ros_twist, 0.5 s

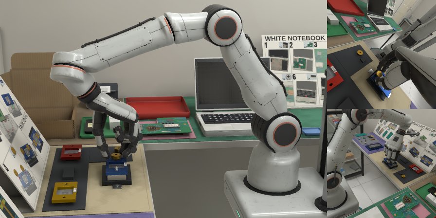R 527 14 61, 1 1 -100, -93 -36 -1, 29, tips 22 41 176, 34 91 178, 9 92 178, -14 57 93, -31 56 83. Base. Camera 549 1448 648, -10 -95 -31, -99 11 1

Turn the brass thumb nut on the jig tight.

twist: {linear: {x: 0.000, y: -0.001, z: 0.001}, angular: {x: 0.00, y: 0.01, z: 1.99}}
gripper: {position: 0.029}
thumb: {thumb_x: 0.000, thumb_y: 0.000, thumb_z: 0.000}
index: {index_x: 0.000, index_y: 0.000, index_z: 0.000}
middle: {middle_x: 0.000, middle_y: 0.000, middle_z: 0.000}
ring: {ring_x: 0.000, ring_y: 0.000, ring_z: 0.002}
little: {little_x: 0.001, little_y: -0.001, little_z: 0.002}
cmd_vel: {linear: {x: 0.000, y: 0.000}, angular: {z: 0.000}}
